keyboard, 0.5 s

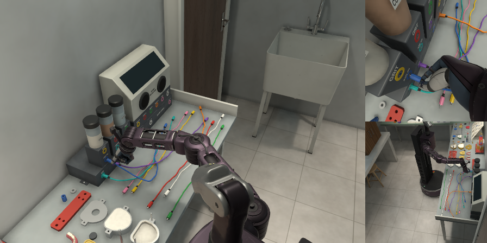R -280 914 887, -68 70 -22, 35 57 74, 0, tips 12 29 105, 14 47 106, 5 36 62, -8 34 55, -18 33 50. Base. Camera 1012, 0 62 79, 100 0 0

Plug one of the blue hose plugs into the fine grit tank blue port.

> a1 r3 w2 thumb 2 11 -5 index 2 -13 -5 middle 0 0 -5 ring 0 0 -3 little 1 1 -3
